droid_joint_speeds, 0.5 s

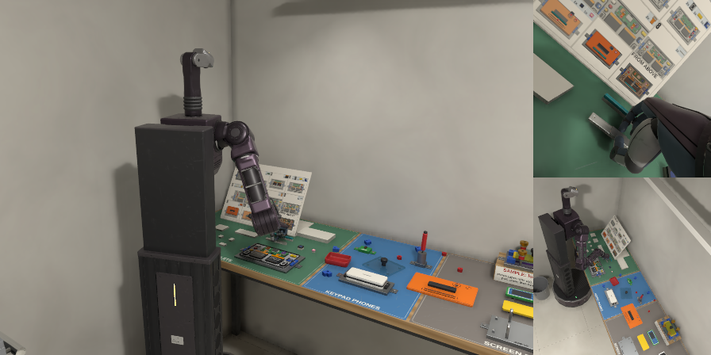R joints -28 25 -7 116 -12 -55 51, 311 -253 -1, 4 -2 -100, 92 -39 5, 2, tips 15 28 91, 16 48 92, 5 37 57, -8 33 51, -18 33 46. Torso joints 788. Base. Camera -1351 -612 754, 94 23 -27, 24 -97 1

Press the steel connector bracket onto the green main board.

[-0.16, 0.05, 0.06, 0.23, 0.02, -0.08, 0.01, 1.00, 0.000, 0.000, 0.000, -0.001, -0.002, 0.001, 0.000, 0.001, -0.004, 0.000, 0.001, -0.004, -0.001, 0.003, -0.006, 0.001, 0.000, 0.000, 0.000]
